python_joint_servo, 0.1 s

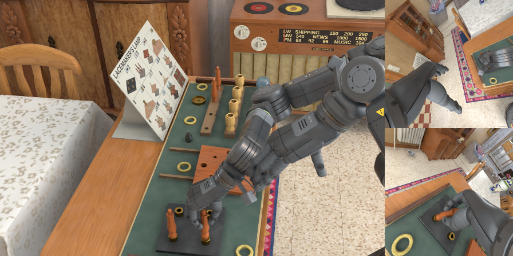R joints 66 5 -71 83 28 -85 61, 534 68 107, 3 -4 -100, 99 13 2, 12, tips 15 31 124, 23 58 125, 6 59 126, -10 43 56, -22 42 51. L joints 115 59 -67 117 90 -104 57, 380 246 432, 0 0 -100, -100 0 0, 96, tips 15 12 123, 21 -106 124, 4 -106 125, -13 -107 122, -28 -104 102. Torso joints 369. Base. Camera 545 818 994, 0 -79 -61, -100 4 -6
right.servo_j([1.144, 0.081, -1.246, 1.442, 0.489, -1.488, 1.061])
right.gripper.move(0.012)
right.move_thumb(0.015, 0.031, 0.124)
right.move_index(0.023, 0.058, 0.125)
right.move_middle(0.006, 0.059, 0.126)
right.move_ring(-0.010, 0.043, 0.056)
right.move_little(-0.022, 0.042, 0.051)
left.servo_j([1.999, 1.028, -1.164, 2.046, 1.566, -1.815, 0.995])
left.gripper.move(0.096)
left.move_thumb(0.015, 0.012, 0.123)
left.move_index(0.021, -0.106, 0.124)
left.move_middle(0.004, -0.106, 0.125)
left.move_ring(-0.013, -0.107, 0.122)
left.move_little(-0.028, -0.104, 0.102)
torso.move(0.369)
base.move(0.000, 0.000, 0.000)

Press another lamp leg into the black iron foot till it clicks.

right.servo_j([1.141, 0.081, -1.248, 1.439, 0.486, -1.484, 1.062])
right.gripper.move(0.000)
right.move_thumb(0.017, 0.052, 0.117)
right.move_index(0.022, 0.051, 0.122)
right.move_middle(0.005, 0.044, 0.118)
right.move_little(-0.021, 0.041, 0.051)
